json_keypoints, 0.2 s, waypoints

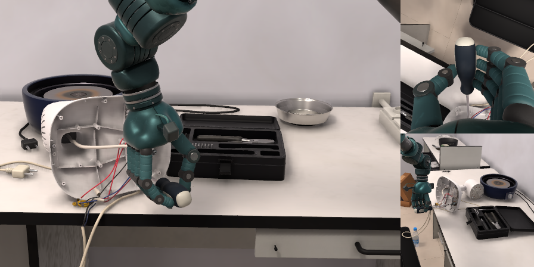R 371 442 88, -3 -28 -96, -42 88 -24, 24, tips 0 -24 145, 35 19 146, 12 19 146, -12 18 146, -35 16 146. Camera -571 403 510, 94 -1 -33, 0 -100 2
{"arm": {"points": [375.0, 474.8, 203.0, 380.6, 422.4, 92.9, 362.0, 461.0, 82.4], "thumb": [0.0, -23.5, 144.6], "index": [34.5, 18.6, 146.1], "middle": [11.5, 19.5, 145.6], "ring": [-11.5, 17.9, 146.3], "little": [-34.5, 15.5, 146.3]}}

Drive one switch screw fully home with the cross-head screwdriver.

{"arm": {"points": [377.3, 474.4, 203.5, 379.8, 428.5, 91.6, 367.5, 454.1, 84.7], "thumb": [0.0, 4.4, 133.0], "index": [34.5, 5.8, 141.7], "middle": [11.5, 5.5, 140.3], "ring": [-11.5, 7.2, 143.0], "little": [-34.5, 5.5, 142.2]}}
